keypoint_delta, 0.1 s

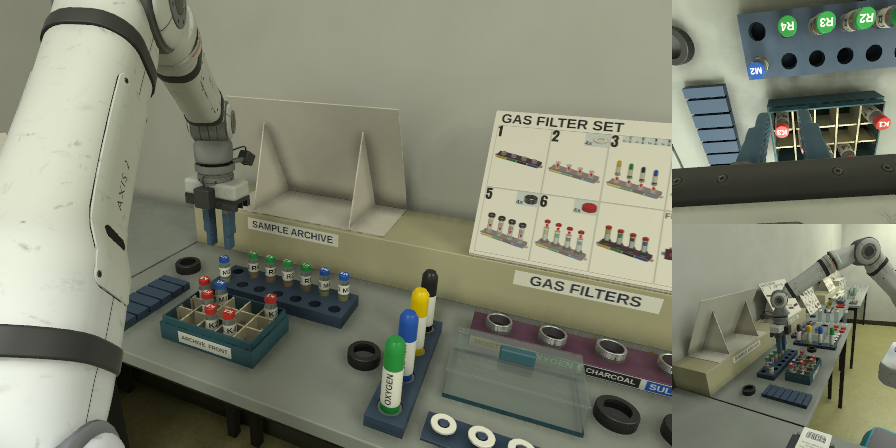R -211 346 768, 0 100 0, 91 0 -41, 29. Camera 486, 1 37 93, 100 -3 0

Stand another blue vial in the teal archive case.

R493515541495501501504501498
